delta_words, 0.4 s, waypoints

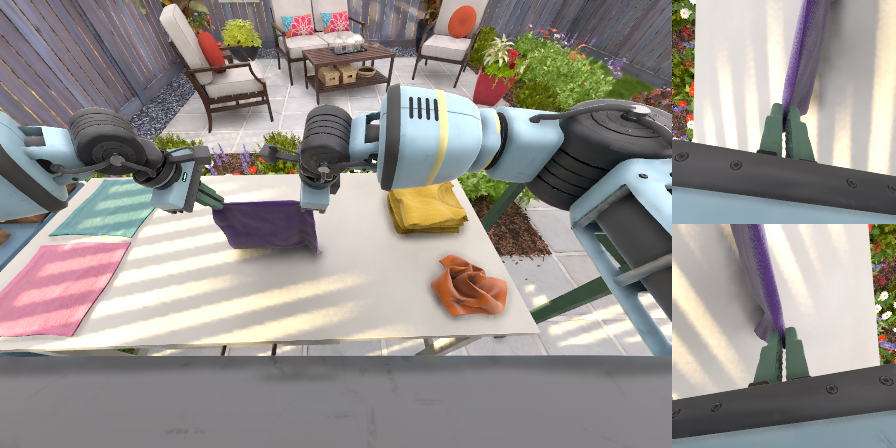R -63 367 357, -25 91 33, 0 -34 94, 6. L -268 370 357, 24 91 33, -2 34 -94, 6. Base. Head 0 52. Camera 1363, 0 78 62, 100 0 0

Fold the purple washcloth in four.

R left 4 down 36 near 46 close 1 L left 4 down 36 near 47 close 1 E501500
